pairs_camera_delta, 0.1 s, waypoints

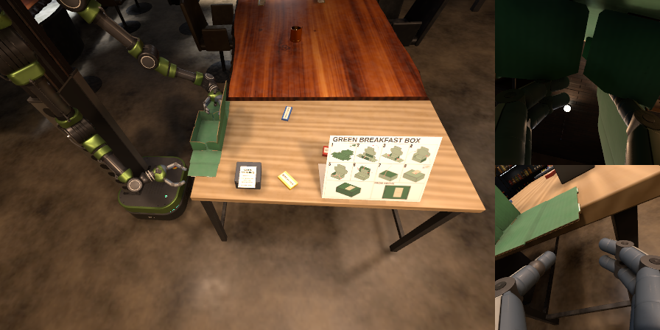R -339 57 1257, 97 12 19, -6 96 -27, 52, tips 0 -35 145, 12 34 147, -12 34 146. L -204 -304 1358, -13 88 -46, 99 13 -4, 49, tips 0 49 151, 12 -18 143, -12 -16 143. Base. Camera 1817, -7 -56 -82

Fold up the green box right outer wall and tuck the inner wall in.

R: position x=+15 y=+0 z=-1 rotation rx=+0.0 ry=-0.2 rz=+0.1 grip=+1 thumb thumb_x=+0 thumb_y=+0 thumb_z=+0 index index_x=+0 index_y=+1 index_z=-1 middle middle_x=+0 middle_y=+0 middle_z=+0 | L: position x=-5 y=+10 z=+11 rotation rx=-0.1 ry=-2.9 rz=+2.2 grip=-1 thumb thumb_x=+0 thumb_y=+0 thumb_z=+0 index index_x=+0 index_y=+2 index_z=-1 middle middle_x=+0 middle_y=-1 middle_z=+0 | base forward=+0 left=+0 turn_left=+0.0
